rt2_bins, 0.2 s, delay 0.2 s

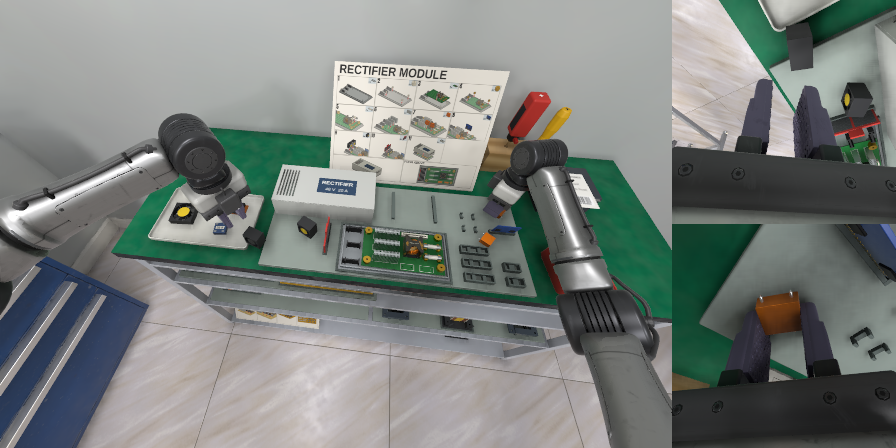R 611 -466 29, 0 0 -100, -63 78 0, 28. L 555 179 151, 0 0 -100, 64 -76 0, 21. Camera 230 -6 585, 55 -5 -84, -9 -100 0

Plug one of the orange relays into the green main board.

0 126 133 150 124 121 150 254 128 128 128 128 128 128 197
